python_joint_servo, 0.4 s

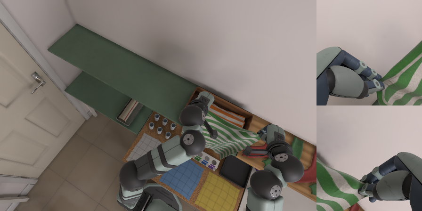R joints 170 -2 39 51 62 -56 -36, 492 -90 817, 25 2 -97, 97 6 25, 0, tips 11 37 105, 18 42 105, 4 42 107, -10 38 102. L joints 170 7 45 57 67 -48 -43, 492 134 803, 24 -2 -97, -97 7 -24, 0, tips 15 -32 106, 18 -43 106, 4 -36 104, -11 -38 102. Torso joints 840. Base. Camera 132 172 1431, 39 17 -91, 50 -86 6
right.servo_j([2.971, -0.038, 0.677, 0.898, 1.073, -0.973, -0.635])
right.gripper.move(0.000)
right.move_thumb(0.011, 0.037, 0.105)
right.move_index(0.018, 0.042, 0.105)
right.move_middle(0.004, 0.042, 0.107)
right.move_ring(-0.010, 0.038, 0.102)
left.servo_j([2.963, 0.119, 0.785, 1.001, 1.174, -0.840, -0.759])
left.gripper.move(0.000)
left.move_thumb(0.015, -0.032, 0.106)
left.move_index(0.018, -0.043, 0.106)
left.move_middle(0.004, -0.036, 0.104)
left.move_ring(-0.011, -0.038, 0.102)
torso.move(0.840)
base.move(0.000, 0.000, 0.000)

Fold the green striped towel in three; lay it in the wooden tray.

right.servo_j([2.971, -0.039, 0.677, 0.898, 1.074, -0.973, -0.634])
right.move_thumb(0.017, 0.069, 0.087)
right.move_index(0.015, 0.021, 0.095)
right.move_middle(0.005, 0.028, 0.099)
left.move_thumb(0.017, -0.066, 0.088)
left.move_index(0.015, -0.021, 0.095)
left.move_middle(0.004, -0.030, 0.100)
